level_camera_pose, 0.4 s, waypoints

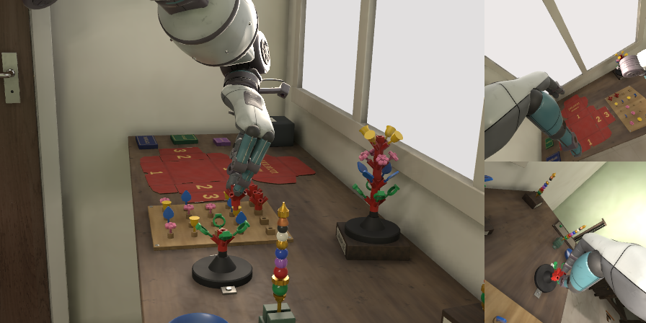R -3 323 1005, -28 94 -19, 30 -10 -95, 0, tips 21 43 153, 24 71 156, 9 56 79. L -212 -74 1423, 0 100 0, -97 0 -24, 119, tips 22 14 152, 30 -130 154, 6 -130 154. Camera 463, 1 27 96, 100 -2 0
R499581501472594481530490405000t500500500i500500500m500500500 L447482606500600500403500476119t500500500i500500500m500500500

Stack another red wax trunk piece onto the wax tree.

R495578488468594486513490401000t502512496i502487496m500499500
